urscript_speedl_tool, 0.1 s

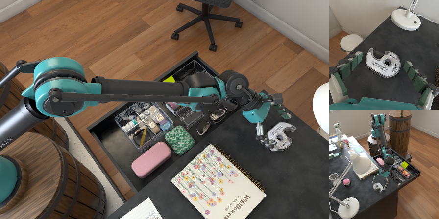R 313 859 366, 66 64 -38, -50 0 -87, 116. Camera 1004, -8 87 48, 100 9 0

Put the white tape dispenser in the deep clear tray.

speedl(in_tool([-0.030, -0.005, 0.049, 0.00, 0.00, 0.00]), a=5)
rq_move(0)
